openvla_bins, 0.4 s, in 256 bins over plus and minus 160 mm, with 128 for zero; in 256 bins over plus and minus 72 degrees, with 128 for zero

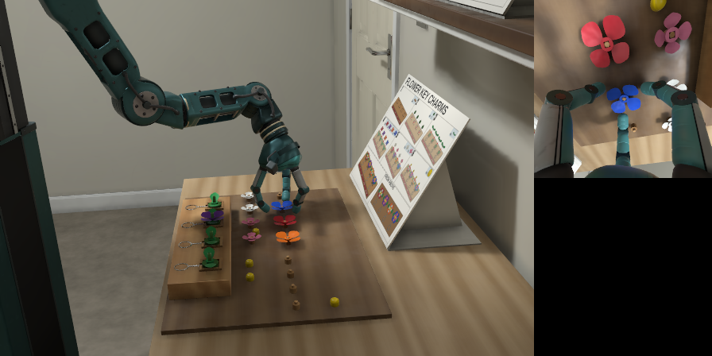R 36 57 1408, 5 93 36, -74 -20 64, 60, tips 0 -38 152, 33 19 152, -33 19 153. Base. Camera 592, -5 -93 -36

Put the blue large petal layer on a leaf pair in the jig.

128 128 128 128 128 128 87 128 132 128 125 127 128 132 125 128 128 128 128
